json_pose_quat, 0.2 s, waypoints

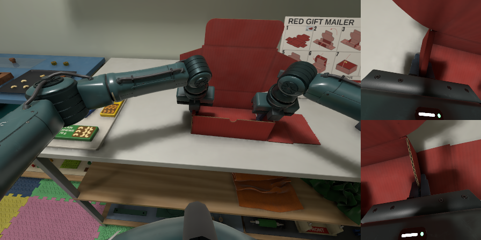R 546 -232 18, 38 -2 -93, -4 -100 1, 3. L 573 -3 22, 43 -2 -90, -4 -100 0, 9. Base. Head 5 43. Camera 106 9 395, 73 6 -68, 9 -100 0
{"right": {"position": [0.546, -0.232, 0.018], "rotation": [0.007, 0.981, -0.020, 0.192], "gripper": 0.003}, "left": {"position": [0.573, -0.003, 0.022], "rotation": [0.005, 0.975, -0.020, 0.221], "gripper": 0.009}, "base": [0.000, 0.000, 0.000], "head": [0.086, 0.750]}

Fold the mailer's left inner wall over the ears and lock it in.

{"right": {"position": [0.545, -0.233, -0.007], "rotation": [0.018, 0.984, -0.018, 0.178], "gripper": 0.000}, "left": {"position": [0.576, -0.004, 0.004], "rotation": [-0.008, 0.973, -0.023, 0.228], "gripper": 0.019}}
